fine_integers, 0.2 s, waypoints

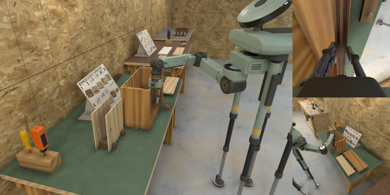R 682 -143 102, 9 19 -98, -94 33 -3, 31. Base. Camera 790 1073 731, -4 -89 -45, -100 5 -2
68192,-14298,10177,-17071,24043,1516,3129,0,0,0

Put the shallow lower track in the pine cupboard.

68254,-14132,7789,-17312,24348,-102,2185,6,2,0
